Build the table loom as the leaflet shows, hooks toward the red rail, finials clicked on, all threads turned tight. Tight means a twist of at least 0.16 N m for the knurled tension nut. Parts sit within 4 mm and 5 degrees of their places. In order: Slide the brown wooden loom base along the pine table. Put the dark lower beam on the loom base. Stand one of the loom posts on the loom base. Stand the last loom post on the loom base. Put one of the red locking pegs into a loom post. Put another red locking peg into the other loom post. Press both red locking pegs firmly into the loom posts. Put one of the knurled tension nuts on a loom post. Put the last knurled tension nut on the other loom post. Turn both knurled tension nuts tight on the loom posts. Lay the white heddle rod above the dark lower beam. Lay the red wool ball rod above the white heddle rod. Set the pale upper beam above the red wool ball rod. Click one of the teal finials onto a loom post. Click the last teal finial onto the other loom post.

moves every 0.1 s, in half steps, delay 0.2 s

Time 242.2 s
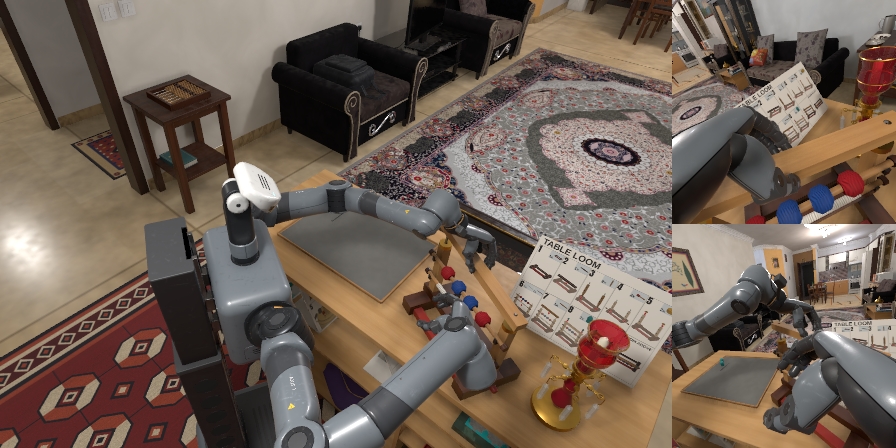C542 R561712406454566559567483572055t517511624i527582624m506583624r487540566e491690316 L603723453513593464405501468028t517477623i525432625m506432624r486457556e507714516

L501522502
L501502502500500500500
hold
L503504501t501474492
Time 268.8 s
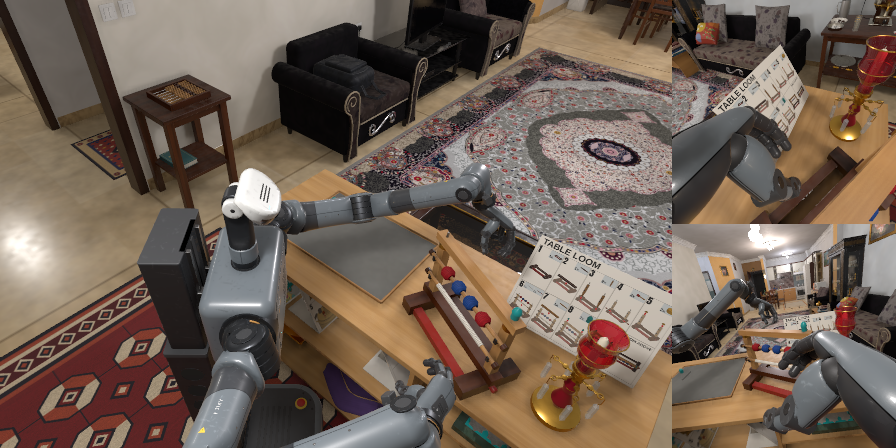C542 R545712365477566571588483545055t517511624i527582624m506583624r487540566e449690305 L617727476485587452403479492036t517480623i526427625m506426624r487460567e521727518

L466548598495484504500
L461546595495484504500
L457544592497486503500e440520552
L452544590499486503500
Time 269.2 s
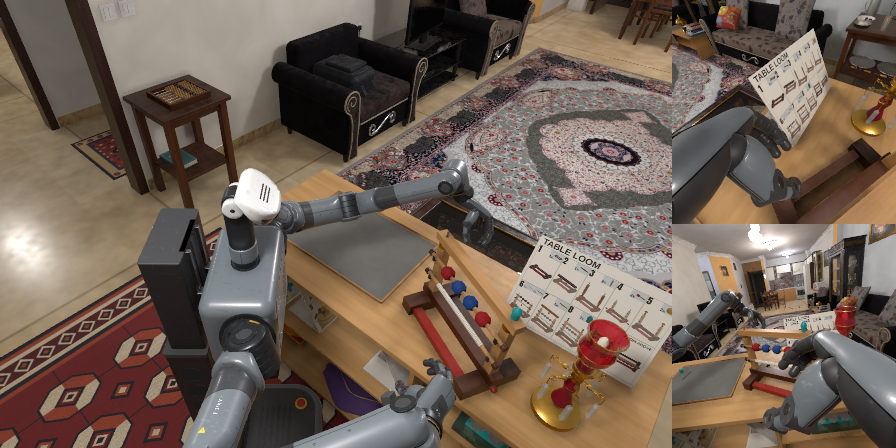C542 R545712365477566571588483545055t517511624i527582624m506583624r487540566e449690305 L610737497489584446405476481036t517480623i526427625m506426624r487460567e510735530

L450544589501484502500
L450544589501484502500
L450542589501486502500
L447542588501486504500
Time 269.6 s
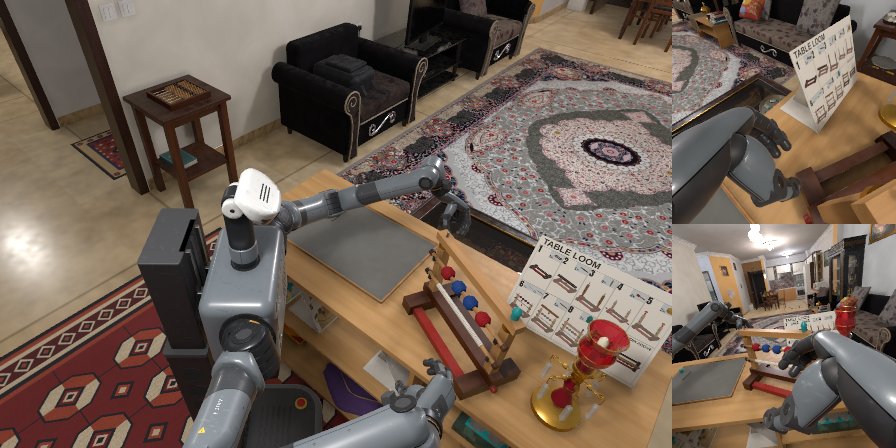C542 R545712365477566571588483545055t517511624i527582624m506583624r487540566e449690305 L600747517495583445408475470036t517480623i526427625m506426624r487460567e495740540

L444540585503486503500
L437538585505486502500
L435534584505486502500
L434532582508488504500
